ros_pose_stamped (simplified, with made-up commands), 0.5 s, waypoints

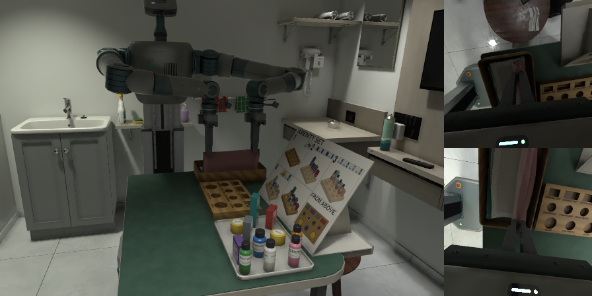R 464 178 128, 4 0 -100, 100 4 4, 9. L 457 379 130, 3 0 -100, 100 4 3, 9. Base. Camera 1737 -34 525, -94 20 -28, 20 98 2
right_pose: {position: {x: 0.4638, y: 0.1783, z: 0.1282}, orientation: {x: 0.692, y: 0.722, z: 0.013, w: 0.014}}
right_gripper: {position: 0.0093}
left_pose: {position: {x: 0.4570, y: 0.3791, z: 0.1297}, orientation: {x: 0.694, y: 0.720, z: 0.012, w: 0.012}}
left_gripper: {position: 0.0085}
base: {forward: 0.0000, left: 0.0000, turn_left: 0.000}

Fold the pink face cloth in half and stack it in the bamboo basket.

right_pose: {position: {x: 0.4338, y: 0.1766, z: 0.0991}, orientation: {x: 0.692, y: 0.721, z: 0.027, w: 0.031}}
right_gripper: {position: 0.0062}
left_pose: {position: {x: 0.4263, y: 0.3777, z: 0.1004}, orientation: {x: 0.693, y: 0.720, z: 0.029, w: 0.027}}
left_gripper: {position: 0.0057}
